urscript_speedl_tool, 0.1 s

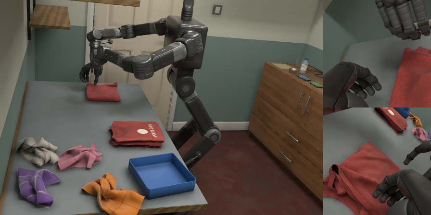R -301 685 2004, 1 100 0, 36 0 -93, 44, tips 15 17 125, 21 76 125, 4 76 125, -12 77 121, -28 79 109. L -310 687 1823, 1 100 -1, 83 -1 -56, 44, tips 15 -17 124, 21 -77 125, 4 -76 125, -13 -77 122, -28 -79 109. Base. Camera 784, 5 40 92, 99 -13 0

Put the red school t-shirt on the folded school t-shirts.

speedl(in_tool([-0.093, 0.053, -0.005, 0.05, 0.01, -0.11]), a=5) # right
rq_move(137) # right
set_thumb([0.000, 0.000, 0.000]) # right
set_index([0.000, 0.000, 0.000]) # right
set_middle([0.000, 0.000, 0.000]) # right
set_ring([0.000, 0.000, 0.000]) # right
set_little([0.000, 0.000, 0.000]) # right
speedl(in_tool([-0.050, 0.077, 0.002, 0.09, -0.05, -0.69]), a=5) # left
rq_move(138) # left
set_thumb([0.000, 0.000, 0.000]) # left
set_index([0.000, 0.000, 0.000]) # left
set_middle([0.000, 0.000, 0.000]) # left
set_ring([0.000, 0.000, 0.000]) # left
set_little([0.000, 0.000, 0.000]) # left
set_base([0.000, 0.000, 0.00])
